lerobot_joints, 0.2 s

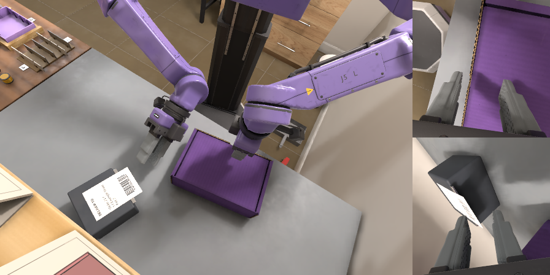R joints 88 19 59 92 -131 -87 76, 630 -99 91, 83 -22 -52, -36 51 -78, 30. L joints 100 27 65 85 -48 -89 -15, 524 114 119, -11 1 -99, 99 -8 -11, 48. Torso joints 785. Base. Camera 802 47 618, -47 -5 -88, -31 94 12
{"right_j1.pos": 88.4, "right_j2.pos": 19.3, "right_j3.pos": 58.6, "right_j4.pos": 92.0, "right_j5.pos": -131.0, "right_j6.pos": -86.9, "right_j7.pos": 76.4, "right_grip.pos": 32, "left_j1.pos": 99.6, "left_j2.pos": 26.9, "left_j3.pos": 64.9, "left_j4.pos": 85.2, "left_j5.pos": -48.3, "left_j6.pos": -88.6, "left_j7.pos": -15.3, "left_grip.pos": 51, "t1.pos": 785.4, "forward.pos": 0.0, "left.pos": 0.0, "turn_left.pos": 0.0}

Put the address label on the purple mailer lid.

{"right_j1.pos": 88.7, "right_j2.pos": 13.6, "right_j3.pos": 55.2, "right_j4.pos": 84.7, "right_j5.pos": -130.1, "right_j6.pos": -85.2, "right_j7.pos": 65.6, "right_grip.pos": 32, "left_j1.pos": 99.6, "left_j2.pos": 26.9, "left_j3.pos": 64.9, "left_j4.pos": 85.2, "left_j5.pos": -48.3, "left_j6.pos": -88.6, "left_j7.pos": -15.3, "left_grip.pos": 51, "t1.pos": 785.4, "forward.pos": 0.0, "left.pos": 0.0, "turn_left.pos": 0.0}
